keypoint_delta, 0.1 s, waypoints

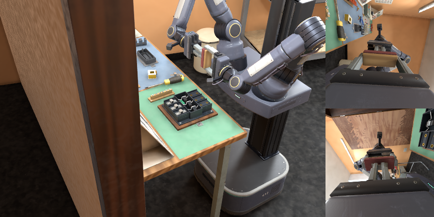R 172 824 1343, 50 0 -87, 0 100 0, 11. L 185 824 1319, -50 0 87, 0 -100 0, 89. Base. Camera 1915, 0 64 77, 100 0 0

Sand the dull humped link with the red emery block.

R501503497501511500501489500 L499500502499512501500492499 B500501500
